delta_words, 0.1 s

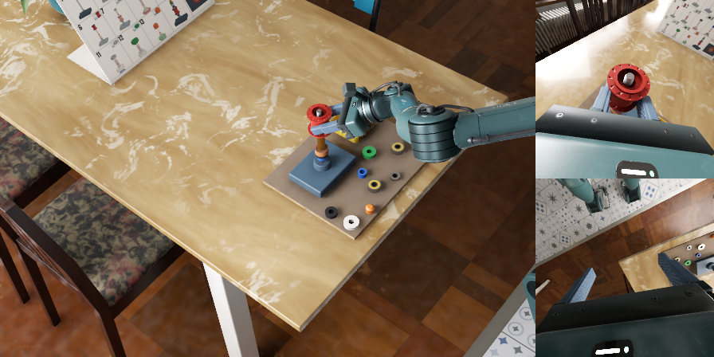R 507 1209 1313, 0 100 0, -79 0 -61, 110. L -12 1389 1272, -84 50 23, 26 0 97, 38. Camera 1573, -7 78 63, 100 9 0

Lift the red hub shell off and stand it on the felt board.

R right 0 L up 47 tipaway 0 close 37
